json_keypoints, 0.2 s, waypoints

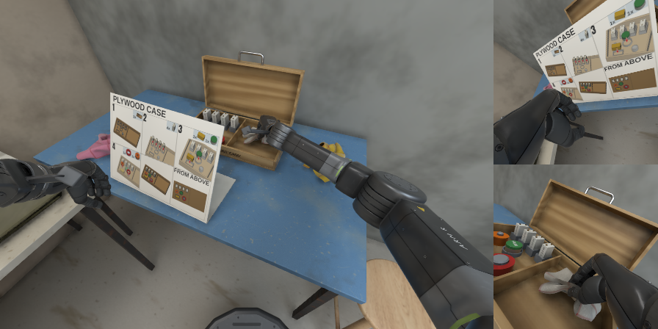R 751 -51 70, 42 21 -88, 91 -5 42, 0, tips 14 36 126, 22 51 126, 4 51 127, -10 43 56, -22 42 51. L 373 342 177, 0 0 -100, -100 -9 0, 17, tips 15 -31 124, 21 -63 125, 4 -63 125, -13 -63 122, -28 -65 109. Base. Head 0 42. Camera 114 2 560, 69 0 -72, 0 -100 0
{"right": {"points": [700.7, -75.7, 175.8, 741.8, -50.6, 65.5, 760.0, -51.5, 73.8], "thumb": [14.0, 36.1, 126.0], "index": [21.7, 51.4, 125.9], "middle": [4.1, 50.8, 126.7], "ring": [-10.0, 43.1, 55.9], "little": [-21.9, 42.2, 51.0]}, "left": {"points": [372.5, 342.6, 296.5, 354.5, 340.4, 176.5, 391.1, 343.5, 176.6], "thumb": [15.1, -30.9, 124.0], "index": [21.0, -62.5, 125.4], "middle": [3.9, -62.6, 125.1], "ring": [-12.6, -62.7, 121.7], "little": [-27.8, -64.5, 109.1]}, "base": [0.0, 0.0, 0.000], "head": [-0.001, 0.732]}

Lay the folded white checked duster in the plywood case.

{"right": {"points": [695.4, -73.2, 168.7, 735.6, -47.9, 58.0, 753.8, -48.8, 66.2], "thumb": [17.7, 66.5, 113.5], "index": [19.8, 37.8, 120.2], "middle": [4.3, 36.8, 118.1], "ring": [-10.1, 43.3, 55.7], "little": [-21.6, 42.2, 51.1]}, "left": {"points": [372.5, 342.5, 296.4, 354.2, 340.4, 176.4, 391.6, 343.6, 176.5], "thumb": [15.0, -30.1, 124.8], "index": [21.0, -63.0, 125.2], "middle": [4.4, -63.4, 125.8], "ring": [-12.8, -62.3, 121.7], "little": [-27.7, -64.6, 109.1]}, "head": [-0.002, 0.733]}
